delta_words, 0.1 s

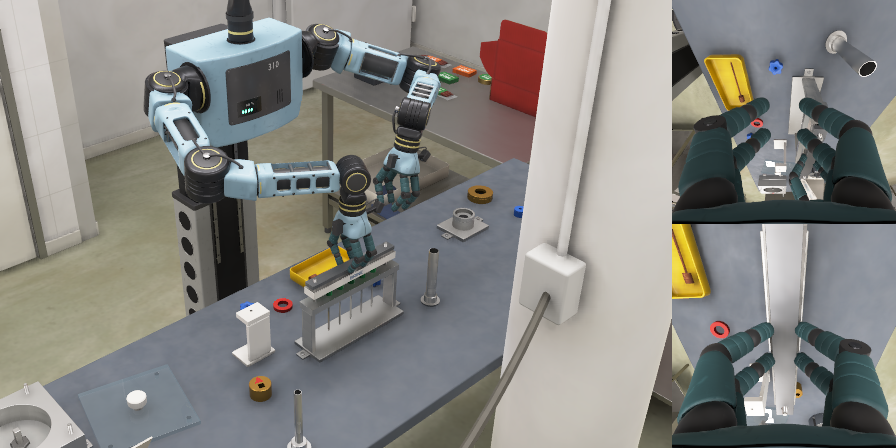R 38 1077 1590, 0 100 0, 67 0 -74, 19, tips 19 -17 130, 19 18 130, -19 18 130, -19 -17 130. L 141 1029 1773, -19 97 -17, 68 0 -74, 28, tips 19 22 131, 19 -22 131, -19 -22 131, -19 23 131. Base. Camera 1269, 0 52 85, 100 0 0

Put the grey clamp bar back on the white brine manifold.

R down 3 away 1 tipaway 0 close 15t500523489i500464479m500465479r500535479 L right 0 open 1t499500500i500500500m500500501r500500500 B500500500
